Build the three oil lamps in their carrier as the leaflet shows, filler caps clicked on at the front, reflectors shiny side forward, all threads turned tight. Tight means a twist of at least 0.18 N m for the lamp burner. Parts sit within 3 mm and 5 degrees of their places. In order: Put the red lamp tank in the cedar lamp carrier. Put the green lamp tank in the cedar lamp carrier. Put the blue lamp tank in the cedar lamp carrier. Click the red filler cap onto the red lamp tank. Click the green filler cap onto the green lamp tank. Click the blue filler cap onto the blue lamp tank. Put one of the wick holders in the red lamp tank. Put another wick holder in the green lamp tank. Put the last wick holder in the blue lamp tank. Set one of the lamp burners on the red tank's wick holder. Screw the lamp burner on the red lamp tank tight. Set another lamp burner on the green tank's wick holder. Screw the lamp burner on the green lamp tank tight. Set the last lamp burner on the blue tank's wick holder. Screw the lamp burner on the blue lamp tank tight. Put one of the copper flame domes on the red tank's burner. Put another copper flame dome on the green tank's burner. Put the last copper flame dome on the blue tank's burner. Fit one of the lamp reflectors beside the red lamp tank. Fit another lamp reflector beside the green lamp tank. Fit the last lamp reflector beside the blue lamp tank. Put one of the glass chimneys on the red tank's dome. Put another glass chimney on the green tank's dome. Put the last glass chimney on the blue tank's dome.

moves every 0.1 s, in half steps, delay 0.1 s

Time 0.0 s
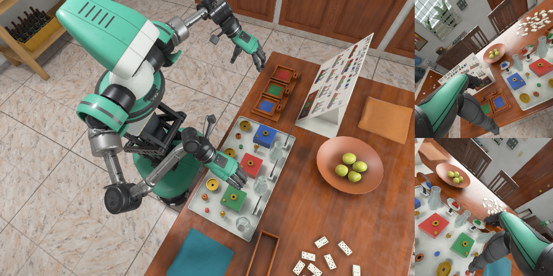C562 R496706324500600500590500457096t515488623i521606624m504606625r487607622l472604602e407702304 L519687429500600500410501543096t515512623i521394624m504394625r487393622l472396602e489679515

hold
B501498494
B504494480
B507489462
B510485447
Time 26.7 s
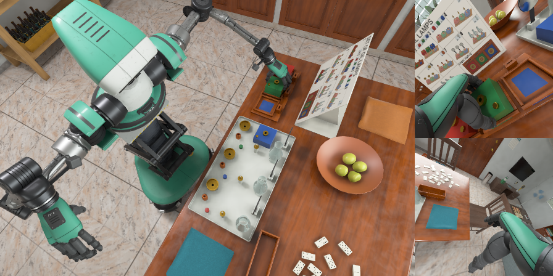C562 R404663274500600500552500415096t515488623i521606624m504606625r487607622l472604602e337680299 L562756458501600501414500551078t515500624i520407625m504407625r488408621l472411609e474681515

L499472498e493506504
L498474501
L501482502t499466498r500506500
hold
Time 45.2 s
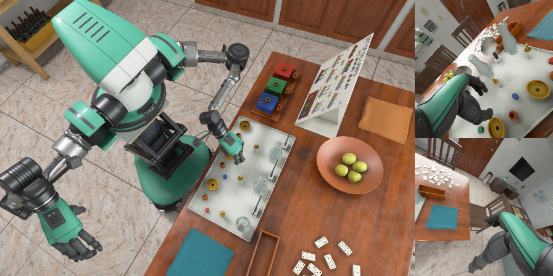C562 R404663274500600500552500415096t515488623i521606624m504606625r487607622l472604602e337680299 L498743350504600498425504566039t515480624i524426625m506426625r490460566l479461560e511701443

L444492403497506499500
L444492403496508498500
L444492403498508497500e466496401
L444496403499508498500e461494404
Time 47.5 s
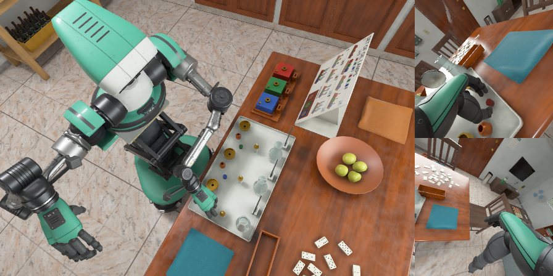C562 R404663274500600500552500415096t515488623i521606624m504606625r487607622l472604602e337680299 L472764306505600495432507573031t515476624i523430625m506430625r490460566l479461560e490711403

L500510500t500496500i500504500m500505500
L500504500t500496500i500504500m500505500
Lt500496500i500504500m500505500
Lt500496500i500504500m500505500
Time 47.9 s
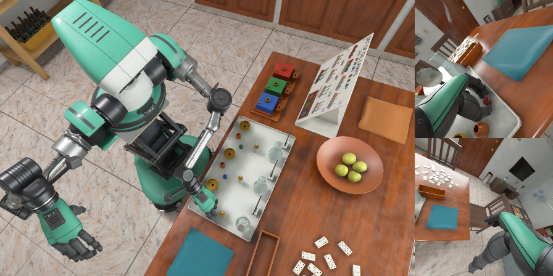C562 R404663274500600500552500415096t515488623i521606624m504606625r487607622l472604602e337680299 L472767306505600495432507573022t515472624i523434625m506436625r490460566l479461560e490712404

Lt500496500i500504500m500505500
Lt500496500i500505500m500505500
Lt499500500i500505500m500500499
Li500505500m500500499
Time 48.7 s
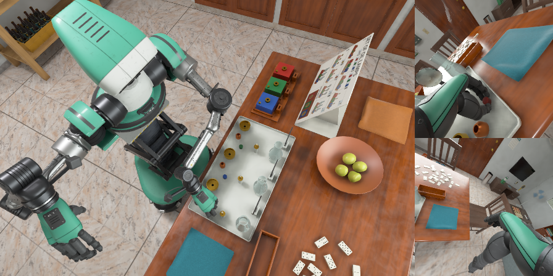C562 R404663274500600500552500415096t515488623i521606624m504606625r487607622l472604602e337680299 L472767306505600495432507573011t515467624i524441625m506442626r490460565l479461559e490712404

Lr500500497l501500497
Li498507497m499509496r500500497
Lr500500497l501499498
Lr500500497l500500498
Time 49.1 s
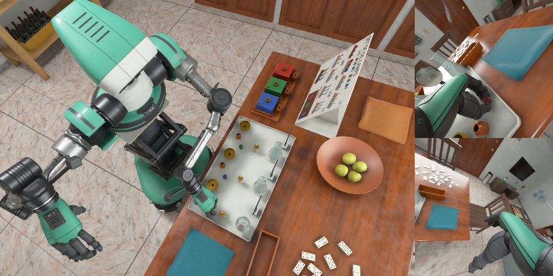C562 R404663274500600500552500415096t515488623i521606624m504606625r487607622l472604602e337680299 L472767306505600495432507573010t516467624i524441625m506442626r490460561l479461556e490712404

hold
Lr500499497l500500498
hold
L500498500
L500496500t501483494i499508498r500499499l500499499
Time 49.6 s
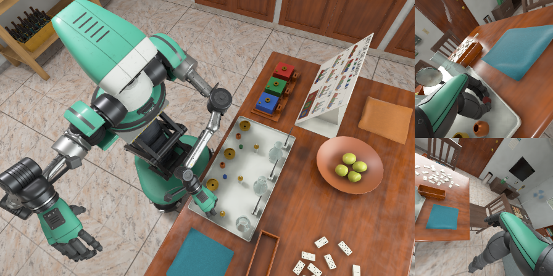C562 R404663274500600500552500415096t515488623i521606624m504606625r487607622l472604602e337680299 L472767306505600495432507573010t516467624i523441625m506442625r490460558l479460553e490712404

L501484502m500509496e507486500
L501464506r499499499l500499499
L512446523t500483494r499499499l500499499
L526438550500498500500t500482494i498509497m500510496r499498499
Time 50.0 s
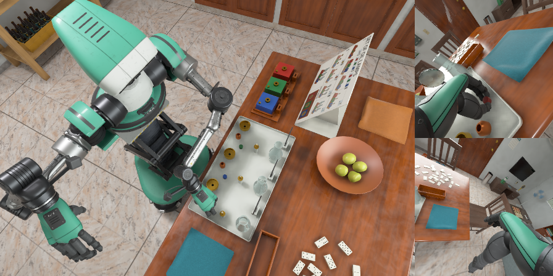C562 R404663274500600500552500415096t515488623i521606624m504606625r487607622l472604602e337680299 L472763306505600495432507573010t516466624i524441625m506442625r490459557l478459552e491710404

L541444576500494500500t500481493m500510495
L548462592500494500500t501479492i498510496m500511494e554482579
L551480600501494502500e550486591
L553488604503494501500e543490598
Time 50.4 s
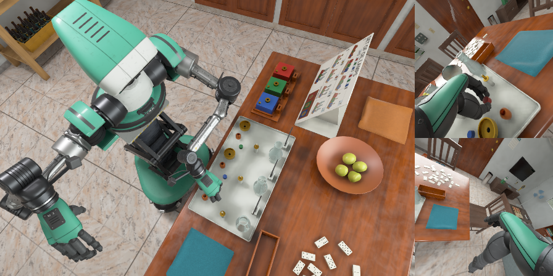C562 R404663274500600500552500415096t515488623i521606624m504606625r487607622l472604602e337680299 L479753320505600494431508571010t516466624i523441625m506442625r489457556l478458551e501706415

L553490604503494501500m499511495e536492603
L553492604502494499500e529490607
L553494604501492502500e522486611
L554494605501492502500e513484615
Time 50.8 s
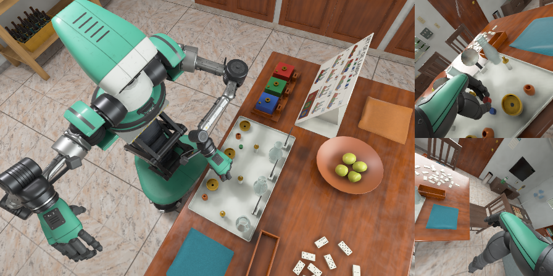C562 R404663274500600500552500415096t515488623i521606624m504606625r487607622l472604602e337680299 L492750343506600494427508568010t516466624i524441625m506442625r489457556l478458551e510704442

L554494605501494502500e502482617
L553492604502494499500e493478617
L553492604502494499500
L553492604501494502500
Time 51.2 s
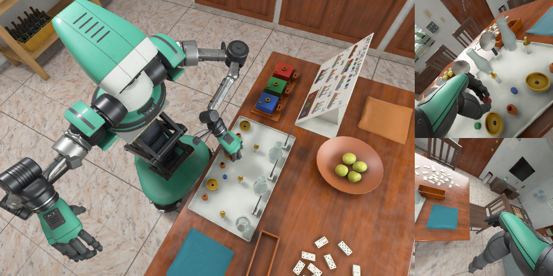C562 R404663274500600500552500415096t515488623i521606624m504606625r487607622l472604602e337680299 L503749364506600495424508565010t516466624i524441625m506442625r489457556l478458551e510699466

L553494604501494502500
L552492602502492499500
L552492602502492499500
L552492602500494500500t500480493
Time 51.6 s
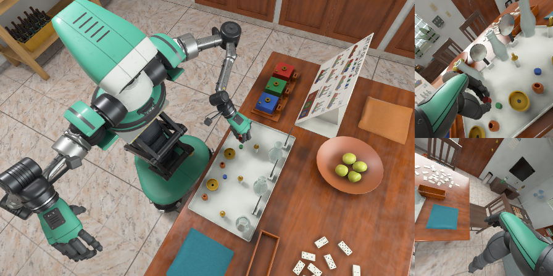C562 R404663274500600500552500415096t515488623i521606624m504606625r487607622l472604602e337680299 L514747385506600495421508561010t516466624i524441625m506442625r489457556l478458551e501694490

L552492602501494502500
L553492604501494502500
L553492604500494500500
L553492604500492500500
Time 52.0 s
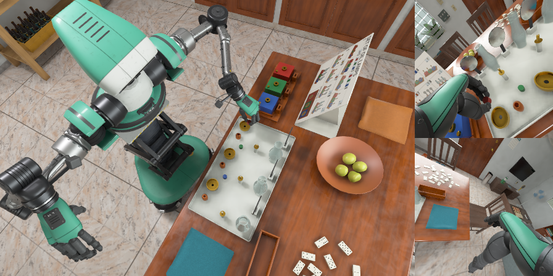C562 R404663274500600500552500415096t515488623i521606624m504606625r487607622l472604602e337680299 L524746403506600496419507558010t516466624i524441625m506442625r489457556l478458551e490688503

L552492602500492500500e426476548
L552492602500494500500e432482538
L552492602500494500500e436482533
L553492604500494500500e447480521
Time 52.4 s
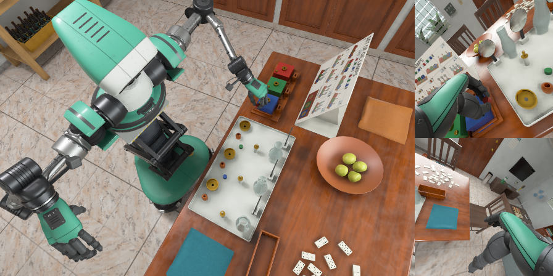C562 R404663274500600500552500415096t515488623i521606624m504606625r487607622l472604602e337680299 L535745424506600496416507554010t516466624i524441625m506442625r489457556l478458551e475682514

L553492604500494500500e454484517
L552492602500494500500
L552490602502492499500
L552492602502492499500
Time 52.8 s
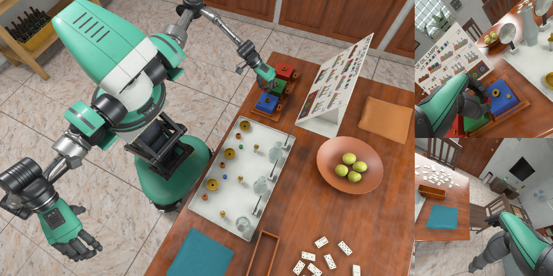C562 R404663274500600500552500415096t515488623i521606624m504606625r487607622l472604602e337680299 L546743444506600496414507551010t516466624i524441625m506442625r489457556l478458551e465678518

L552492602500494500500e486502504
L553494604500494500500e492506503
L551500600502494499500e503512501
L547510593502494499500
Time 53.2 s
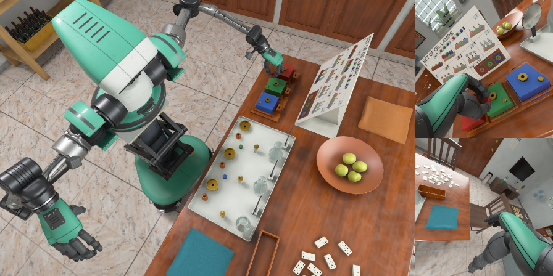C562 R404663274500600500552500415096t515488623i521606624m504606625r487607622l472604602e337680299 L559741468506600496411507546010t516466624i524441625m506442625r489457556l478458551e462678519

L535520570
L521532541500498500500
L508528516
hold
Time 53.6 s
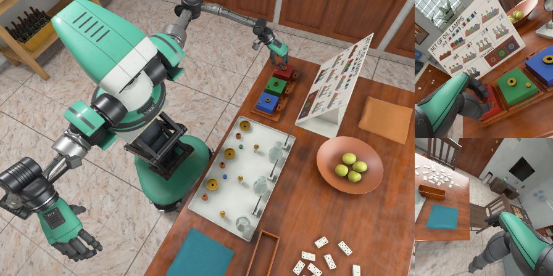C562 R404663274500600500552500415096t515488623i521606624m504606625r487607622l472604602e337680299 L565745480506600497411507544010t516466624i524441625m506442625r489457556l478458551e464680519

hold
hold
L500500500
hold
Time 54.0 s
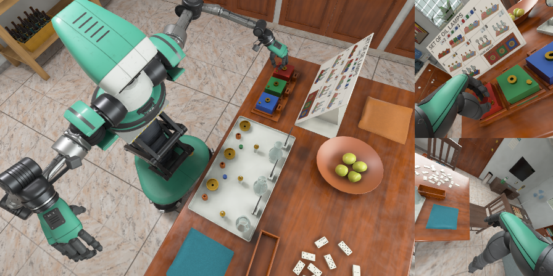C562 R404663274500600500552500415096t515488623i521606624m504606625r487607622l472604602e337680299 L565747480507600497410507544010t516466624i524441625m506442625r489457556l478458551e464680519

Lm500512494
hold
hold
L501506497
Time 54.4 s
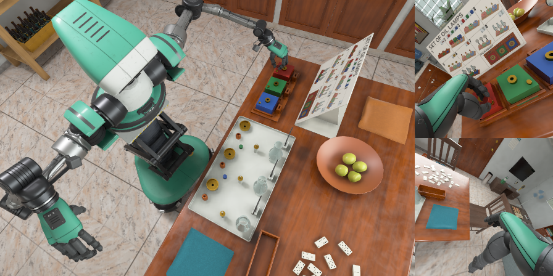C562 R404663274500600500552500415096t515488623i521606624m504606625r487607622l472604602e337680299 L565747480507600497410507544010t516467624i524441625m507442625r489457556l478458551e464680519

L501512497501500502500
L502514499
L500512500
L498510501
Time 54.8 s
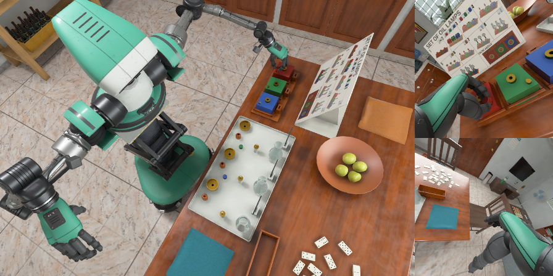C562 R404663274500600500552500415096t515488623i521606624m504606625r487607622l472604602e337680299 L566750480506600497410506544010t515467624i524441625m507442625r489457556l478458551e465680519

L498510501
L500510500
L500510500
L500510500
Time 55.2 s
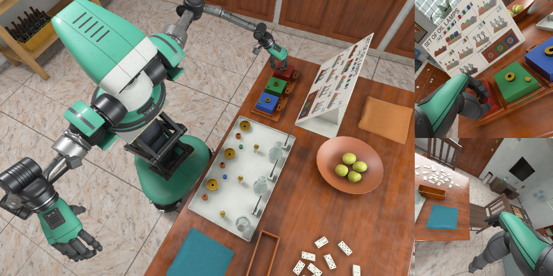C562 R404663274500600500552500415096t515488623i521606624m504606625r487607622l472604602e337680299 L566752480506600497410507544010t515467624i524441625m507442625r489457556l478458551e466680518

L500512500
L500516500
L500520500i499508497m498512494
L500522500
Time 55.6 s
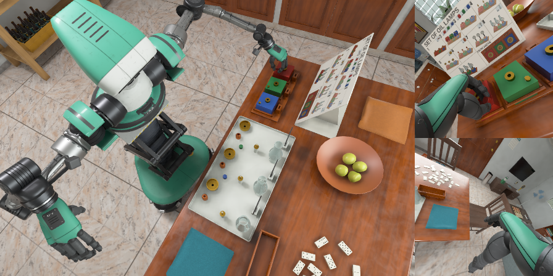C562 R403663274501600500552499415096t515488623i521606624m504606625r487607622l472604602e337680299 L566753480507600497410507544010t515467625i524442625m507443625r489457556l478458551e466681518

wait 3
L498516501
hold
Lt502478492i498507498m500510496
hold
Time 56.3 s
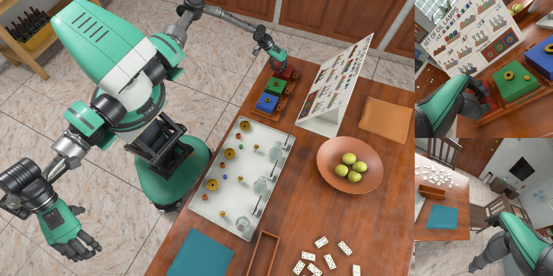C562 R403663274501600500552500415096t515488623i521606624m504606625r487607622l472604602e337680299 L566754480507600497410507544010t515467624i524442625m506443625r489457556l478458551e467681518

L500514500
L500506500
L500498500
L500492500
L500490500
L500490500
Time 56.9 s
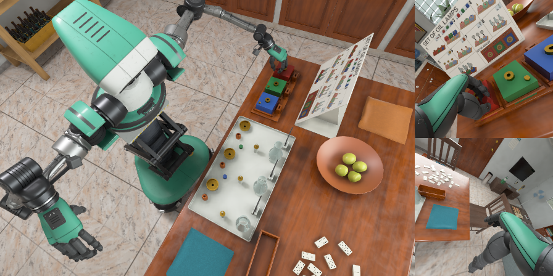C562 R404663274500600500552500415096t515488623i521606624m504606625r487607622l472604602e337680299 L566753480506600497410506544010t515467624i524441625m506443625r489457556l478458551e466680518

hold
Lt503479492i498510496m499512494
hold
hold
L500502500
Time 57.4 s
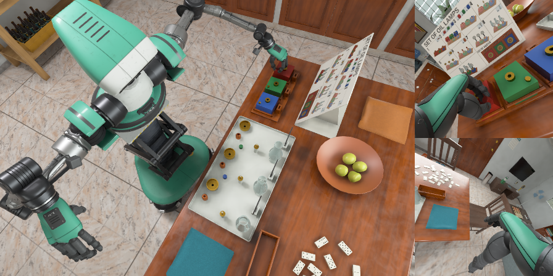C562 R404663274500600500552500415096t515488623i521606624m504606625r487607622l472604602e337680299 L566752480506600497410507544009t516466624i524441625m505443625r489457556l478458551e466680518

L500506500
hold
hold
Lm501509495
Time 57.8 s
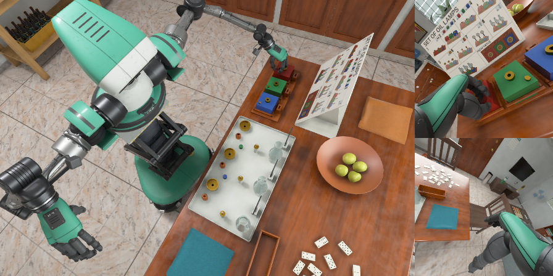C562 R404663274500600500552500415096t515488623i521606624m504606625r487607622l472604602e337680299 L566753480506600497410507544009t516466624i524441625m505444624r489457556l478458551e466680518

hold
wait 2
Lt500489497i498506498m500505498
L498498497t499500500i500501500m499500500
L498496497t500501500i500499500m500499500
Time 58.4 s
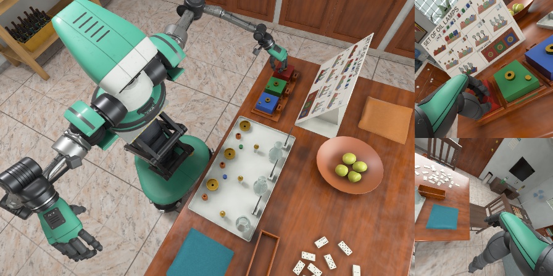C562 R404663274500600500552500415096t515488623i521606624m504606625r487607622l472604602e337680299 L566753480506600497410507544010t517467625i524440625m506444624r489457556l478458551e466680518

L499490498t500501500i500498500m500498500
L498478497t501501500i500497500m500498500
L493468488t500502500i500497500m500498500
L480468461t500508499i500492500m500490500r500501504l501502502
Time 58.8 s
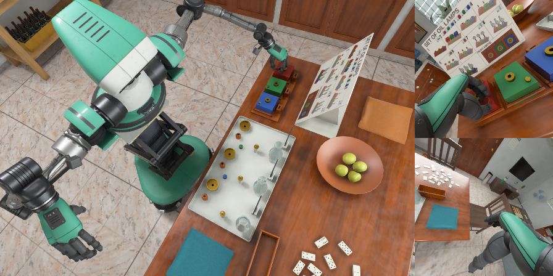C562 R404663274500600500552500415096t515488623i521606624m504606625r487607622l472604602e337680299 L566751480506600497410507544015t516469625i525438625m506441625r489457556l478458551e466680518

L468474433500502500500t499511499i500488500m500485500l501502503e488492503
L455486410t499509500i499491500r500502507l501502506e494496501
L450494401500504500500r500500504
L450498397r500499503l500501503
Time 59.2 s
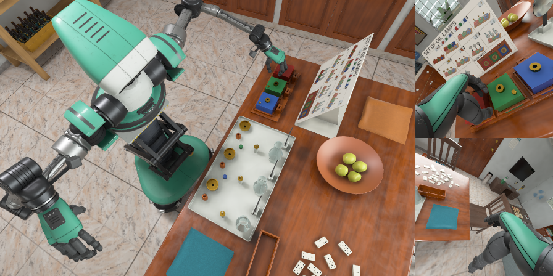C562 R404663274500600500552500415096t515488623i521606624m504606625r487607622l472604602e337680299 L558746465506600497411507545038t516480624i524426625m506427625r490459562l479461556e463678519

L448504398498504501500r500500502l500500502
L448506398m500500501
L450504397500504500500l501500502
L450504397r500501501
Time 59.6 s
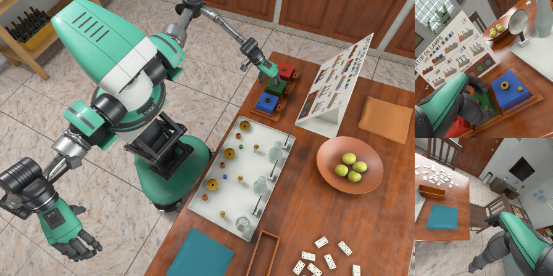C562 R404663274500600500552500415096t515488623i521606624m504606625r487607622l472604602e337680299 L548746447506600497412507547040t515481625i524426625m506426625r490459564l478461558e466678518

L448504398500504500500e547524480
L448504398498504501500r500501501e552528477
L448502398
L450502397500504500500r500500501
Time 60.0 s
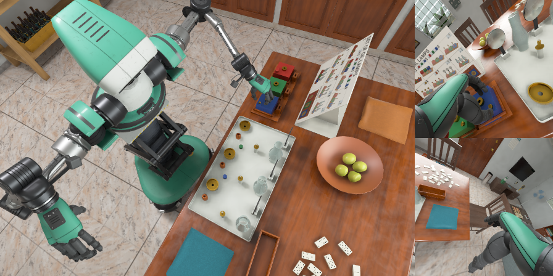C562 R404663274500600500552500415096t515488623i521606624m504606625r487607622l472604602e337680299 L536747424506600497413507549040t515481625i524426625m506426626r490460565l479461560e478683512

L450504397
L450504397500504500500
L448504398
L446508399500504500500
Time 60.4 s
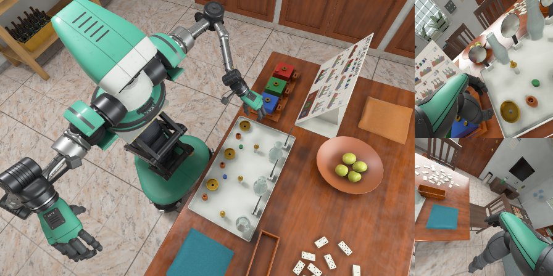C562 R404663274500600500552500415096t515488623i521606624m504606625r487607622l472604602e337680299 L525748403506600497414507551040t515481625i524426625m506426626r490460566l479461560e494689500

L449512400
L453526407500504500500
L459540419e545536413
L473550449
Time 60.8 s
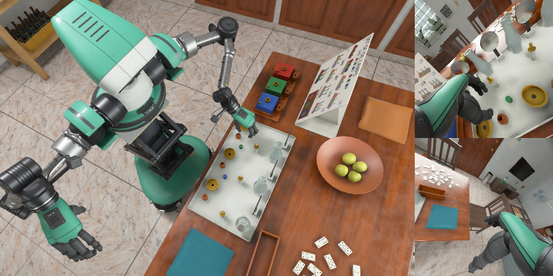C562 R404663274500600500552500415096t515488623i521606624m504606625r487607622l472604602e336680299 L516751386506600497415507553040t515481625i524426625m506426626r490460566l479461560e503696485

L488546477
L495530496
hold
hold
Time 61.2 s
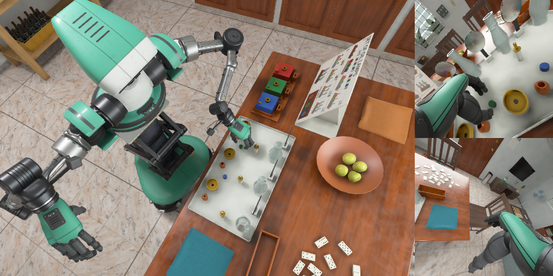C562 R404663274500600500552500415096t515488623i521606624m504606625r487607622l472604602e337680299 L512760379506600497416507553040t515481625i524426625m506426626r490460566l479461560e506701477

L501500502
hold
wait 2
L500510500t500494500i500505500m500506500
L500524500
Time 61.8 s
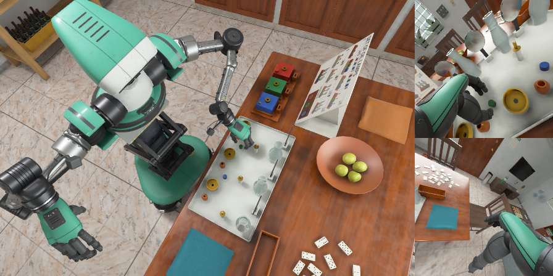C562 R404663274500600500552500415096t515488623i521606624m504606625r487607622l472604602e337680299 L512760379506600497416507553040t515481625i524426625m506426626r490460566l479461560e506701477

L500530500t500494500i500505500m500506500
L500528500t500495500i500505500m500506500
L500520500t499495500i500505500m500506500
L500512500t499495500i500505500m500506500
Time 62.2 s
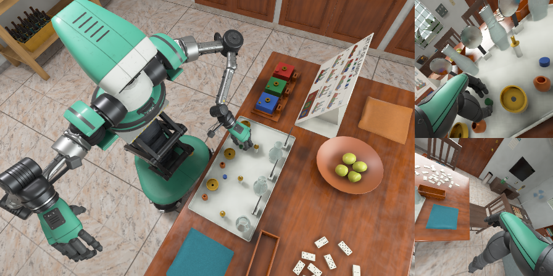C562 R404663274500600500552500415096t515488623i521606624m504606625r487607622l472604602e337680299 L512766379506600497416507553024t516473625i524433625m506434626r490460566l479461560e506703476

Lt500495500i500505500m500506500
Lt500495500i500505500m500506500
Lt500495500i500505500m500506500
Lt500500499i500505500m500501499
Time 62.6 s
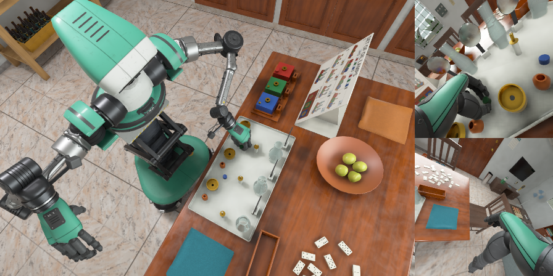C562 R404663274500600500552500415096t515488623i521606624m504606625r487607622l472604602e337680299 L512767379506600497416507553014t515468625i524439625m506440626r490460566l479461560e506703476

Lt500496499i500501500m500503499
Lt501488496i499503498m500506497r500500499l500500499
Lt502480494i499506497m500509496r500500497l500500497
Lt501482494l501500497
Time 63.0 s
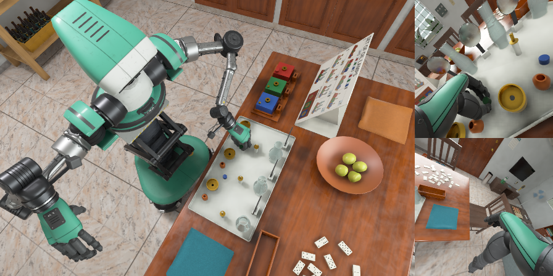C562 R404663274500600500552500415096t515488623i521606624m504606625r487607622l472604602e337680299 L512767379506600497416507553011t515467624i524440625m506442626r490460565l479461559e506703476

Lt501484495r500500497
L500496500i498507498r500500497l501499497
L501492502
L503476505r500500497l500500498
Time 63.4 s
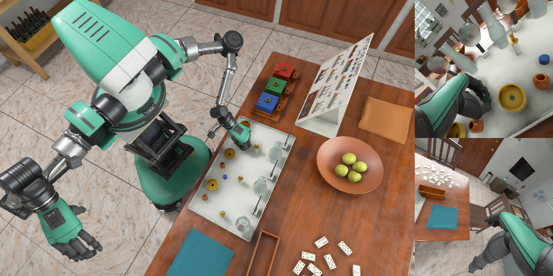C562 R404663274500600500552500415096t515488623i521606624m504606625r487607622l472604602e337680299 L512766379506600497416507553010t515466624i524441625m506442626r490460561l479461555e506703476

L507460515r500499497l500500498
L520448539
L532448567500498500500
L541456585498496501500t501483495m500509496r500499498l500499498
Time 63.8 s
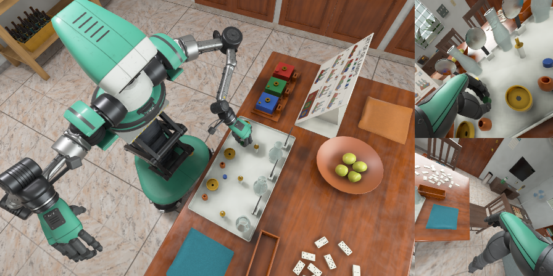C562 R404663274500600500552500415096t515488623i521606624m504606625r487607622l472604602e337680299 L515758384506600497415507553010t515467624i524441625m506442626r490459558l479460553e503697485

L544466593498496501500t501484495
L548474595500496500500
L549478597500496500500r500499499l500499499
L549478597500496500500
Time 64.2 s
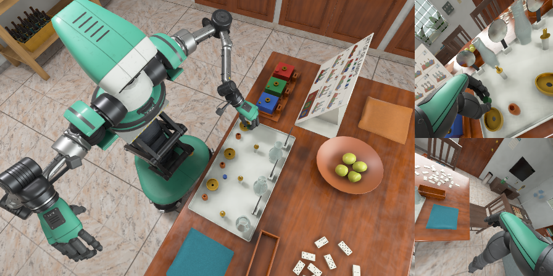C562 R404663274500600500552500415096t515488623i521606624m504606625r487607622l472604602e337680299 L524752400506600496414507551010t516466625i524440625m507442626r490458557l478459551e494690499

L547478598500496500500e426468558
L546478596500496500500t501482494i498509497e428478547
L546480596500496500500t500484495i499508497e433478537
L546480596500496500500e440476528
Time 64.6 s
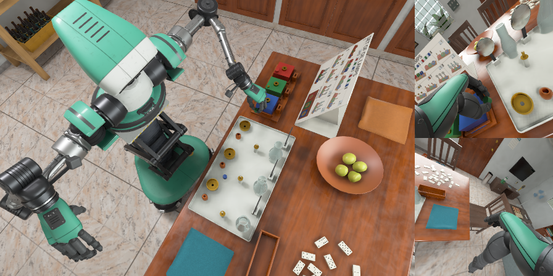C562 R404663274500600500552500415096t515488623i521606624m504606625r487607622l472604602e337680299 L534748420506600496413507548010t516466625i524440625m507442626r490458556l478459551e479684512

L547480598502496499500t501482494e443478526
L549480597500496500500t501480493i498509497m499510495
L548482595500496500500t501478492i498510497m499511495
L545494590500496500500
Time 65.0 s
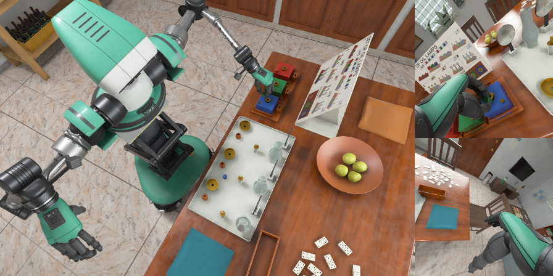C562 R404663274500600500552499415096t515488623i521606624m504606625r487607622l472604602e337680299 L544744439507600496412507546010t516466625i524441625m507442626r490458556l478459551e468679518

L537504578502496499500
L524520549i497510496
L510528524500498500500
L501522506t501480493i497509497m499510496r499499499
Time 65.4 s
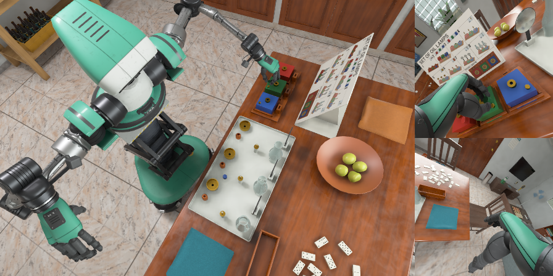C562 R404663274500600500552500415096t515488623i521606624m504606625r487607622l472604602e337680299 L552744455507600497410507544010t515466625i525441625m507442626r490458556l478459551e463677519

Lt501485495i498507498m499508497
hold
L500498500i499508497
hold
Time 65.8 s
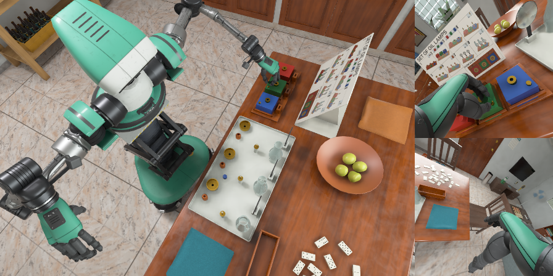C562 R404663274500600500552500415096t515488623i521606624m504606625r487607622l472604602e337680299 L552747456507600497410507544010t516466625i524440626m506442626r490457556l478459551e464677519

hold
hold
L500506500501500502500
L500514500
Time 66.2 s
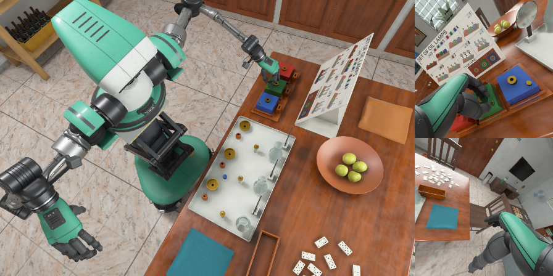C562 R404663274500600500552500415096t515488623i521606624m504606625r487607622l472604602e337680299 L552747456507600497410507544010t516466625i524441625m506442626r490457556l478459551e464677519

L500516500
L500512500
L500510500
L500510500
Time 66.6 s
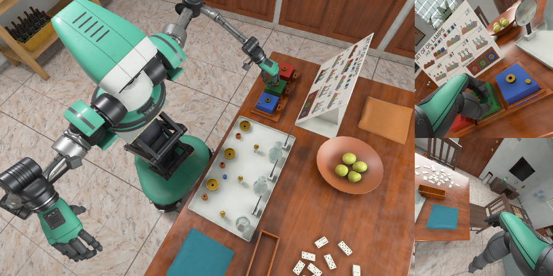C562 R404663274500600500552500415096t515488623i521606624m504606625r487607622l472604602e337680299 L552750456506600497410506544010t516466625i524441625m506442626r490457556l478459551e465677518

L500510500e500508500
L499512503t501483494i498508497m500508496
L499516503t501481494i498509497m500509496
L499518503t501480493i497511496m500510495
